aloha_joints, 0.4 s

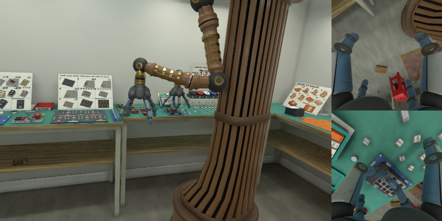R joints 9 9 -33 86 4 -92 -136, 574 -72 818, 2 -1 -100, -94 35 -2, 13, tips 0 -16 163, 127 0 171, 0 16 163, -127 0 171. L joints 11 -25 41 124 17 -104 45, 199 538 915, 0 0 -100, 0 -100 0, 195, tips 0 110 179, 110 0 179, 0 -110 179, -110 0 179. Torso joints 580. Base. Camera -855 1211 1276, 75 -62 -25, -62 -78 7
[0.190, -0.437, 0.719, 2.157, 0.290, -1.808, 0.781, 1.00, 0.000, 0.110, 0.179, 0.110, 0.000, 0.179, 0.000, -0.110, 0.179, -0.110, 0.000, 0.179, 0.155, 0.154, -0.570, 1.493, 0.069, -1.605, -2.376, 0.06, 0.000, -0.016, 0.163, 0.127, 0.000, 0.171, 0.000, 0.016, 0.163, -0.127, 0.000, 0.171, 0.580, 0.000, 0.000, 0.000]

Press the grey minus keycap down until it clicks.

[0.190, -0.437, 0.719, 2.156, 0.290, -1.808, 0.781, 1.00, 0.000, 0.110, 0.179, 0.110, 0.000, 0.179, 0.000, -0.110, 0.179, -0.110, 0.000, 0.179, 0.159, 0.151, -0.575, 1.500, 0.013, -1.553, -2.374, 0.15, 0.000, -0.025, 0.163, 0.144, 0.000, 0.159, 0.000, 0.025, 0.163, -0.144, 0.000, 0.159, 0.580, 0.000, 0.000, 0.000]
